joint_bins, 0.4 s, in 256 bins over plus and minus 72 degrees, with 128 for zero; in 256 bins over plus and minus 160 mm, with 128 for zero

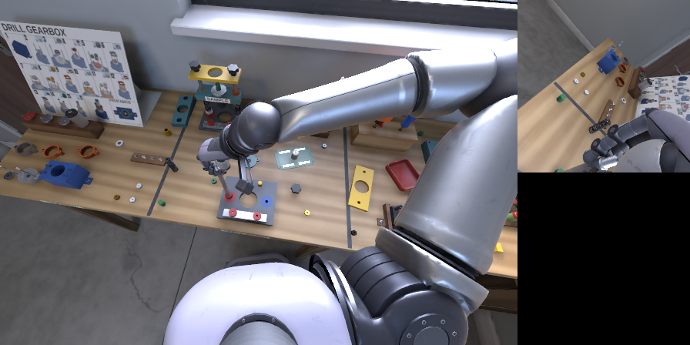R joints 124 37 65 133 89 36 -150, 341 66 196, 1 1 -100, 36 93 1, 3, tips 13 31 104, 20 44 105, 5 48 105, -9 36 48. Torso joints 814. Base. Head -6 63. Camera 113 -8 617, 45 -4 -89, -10 -99 0

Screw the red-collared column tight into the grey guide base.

129 133 127 132 128 129 126 0 129 131 127 127 127 128 128 126 127 128 128 127 128 128 128 128 128 128
